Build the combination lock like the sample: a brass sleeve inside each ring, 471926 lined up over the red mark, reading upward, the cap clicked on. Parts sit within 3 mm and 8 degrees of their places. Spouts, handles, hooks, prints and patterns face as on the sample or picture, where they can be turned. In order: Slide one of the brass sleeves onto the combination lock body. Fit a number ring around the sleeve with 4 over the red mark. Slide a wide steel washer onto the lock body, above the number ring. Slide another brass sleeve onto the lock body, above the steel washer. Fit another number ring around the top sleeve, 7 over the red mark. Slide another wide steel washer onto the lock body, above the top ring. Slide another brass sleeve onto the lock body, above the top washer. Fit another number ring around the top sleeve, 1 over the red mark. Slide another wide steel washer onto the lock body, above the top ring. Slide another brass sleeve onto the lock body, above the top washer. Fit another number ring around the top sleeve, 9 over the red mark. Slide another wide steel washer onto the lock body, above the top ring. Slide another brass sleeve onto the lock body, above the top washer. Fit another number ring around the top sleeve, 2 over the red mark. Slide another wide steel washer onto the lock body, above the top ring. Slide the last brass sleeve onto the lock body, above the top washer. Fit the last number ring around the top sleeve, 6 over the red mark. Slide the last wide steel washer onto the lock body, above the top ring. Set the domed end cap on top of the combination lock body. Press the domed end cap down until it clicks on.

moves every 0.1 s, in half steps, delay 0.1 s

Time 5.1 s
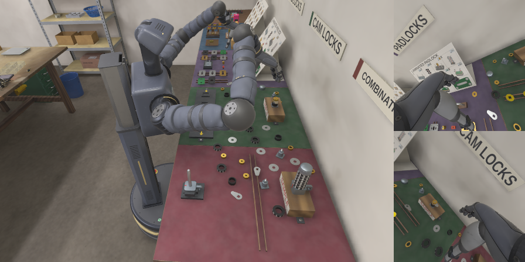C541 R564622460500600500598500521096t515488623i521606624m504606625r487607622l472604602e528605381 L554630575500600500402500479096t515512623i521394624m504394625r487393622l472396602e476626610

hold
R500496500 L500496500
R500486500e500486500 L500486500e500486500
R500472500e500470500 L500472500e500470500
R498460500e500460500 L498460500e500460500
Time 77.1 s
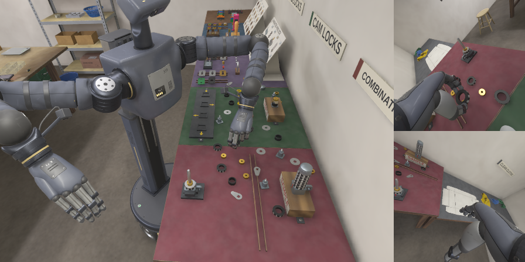C541 R428622327500600500585500447096t515488623i521606624m504606625r487607622l472604602e345585388 L532665414500600500543500590031t515475624i524429625m506429625r490458556l478459551e569606512

L429466437498498501500e489474414
L429466437498496501500
L429462437
L427466438500498500500
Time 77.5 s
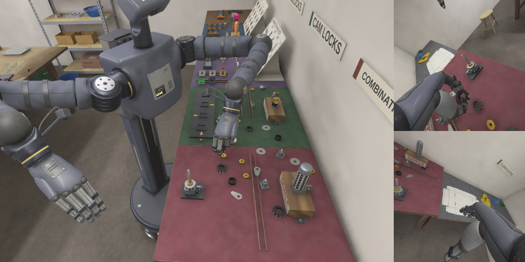C541 R427622327500600500585500447096t515488623i521606624m504606625r487607622l472604602e345585388 L516657400500600500541500591031t515475624i524429625m506429625r490458556l478459551e567600493

L428466435500496500500e466474414
L428466435e458466416
L432466439500498500500e455472422
L438468445498498501500
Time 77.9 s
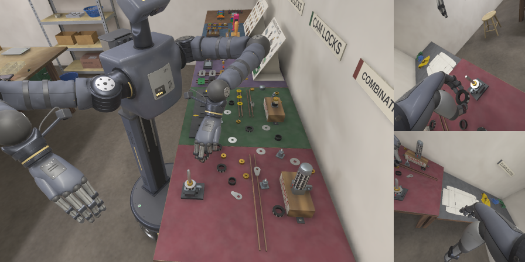C541 R427622327500600500585500447096t515488623i521606624m504606625r487607622l472604602e345585388 L500650385500600501539499592031t515475624i524429625m506429625r490458556l478459551e559594473

L447474454498496501500
L461480467
L476486477
L486492487
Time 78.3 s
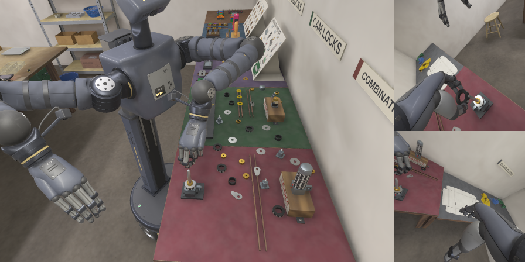C541 R427622327500600500585500447096t515488623i521606624m504606625r487607622l472604602e345585388 L489644376500600500537500593031t515475624i524429625m506429625r490458556l478459551e550591461

hold
L499500498
L500500500
hold
hold
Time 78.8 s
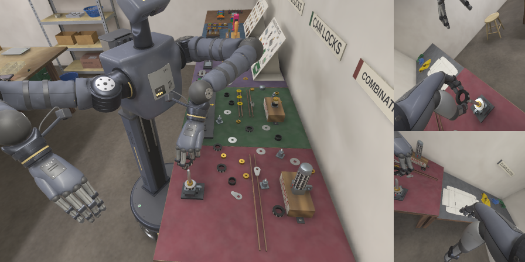C541 R427622327500600500585500447096t515488623i521606624m504606625r487607622l472604602e345585388 L488644375500600500537500593031t515475624i524429625m506429625r490458556l478459551e549590459

L503514501500498500500
L504530503500496500500
L502540504t502488497i498507499m501505498r499499499
L501540502
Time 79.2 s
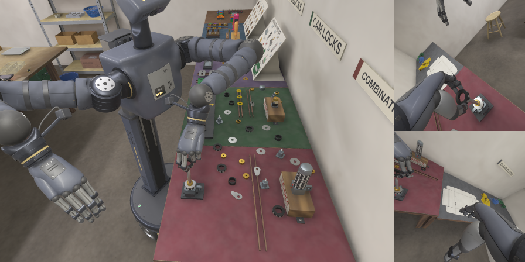C541 R427622327500600500585500447096t515488623i521606624m504606625r487607622l472604602e345585388 L488648375500600500536500593031t515475624i524428625m506429625r490458556l478459551e549592459

L500536500e501514497
L500534500e496510493
L500538500
L500544500
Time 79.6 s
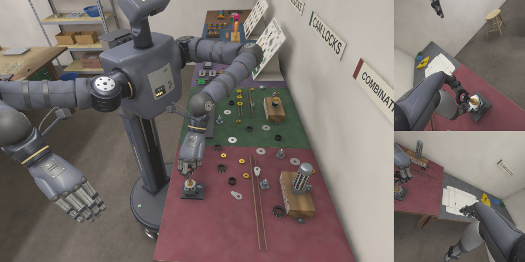C541 R427622327500600500585500447096t515488623i521606624m504606625r487607622l472604602e345585388 L488657375500600500536500593031t516475624i523428625m506429625r489457556l478459551e549595458

L500546500
L501546502
L501542502
L500532500
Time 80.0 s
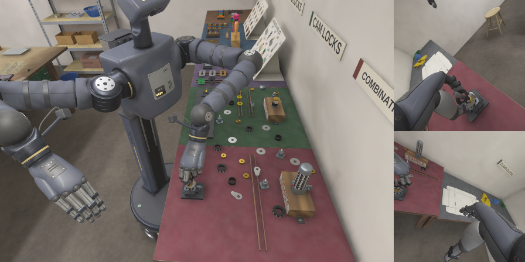C541 R427622327500600500585500447096t515488623i521606624m504606625r487607622l472604602e345585388 L488667375500600500536500593031t516475624i523428625m507429625r489457556l478459551e549601457

L500520500
L500510500
L500508500
L500508500
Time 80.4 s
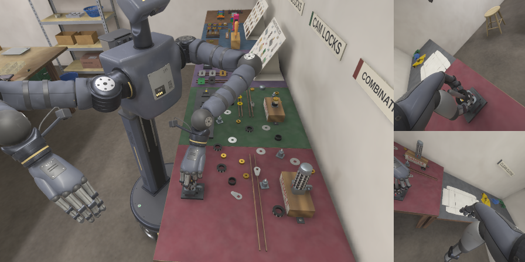C541 R427622327500600500585500447096t515488623i521606624m504606625r487607622l472604602e345585388 L488671375500600500536500593031t516475624i523428625m507429625r489457556l478459551e549605457

L498510501
L498510501
L500510500e500500500
L500506500e500498500
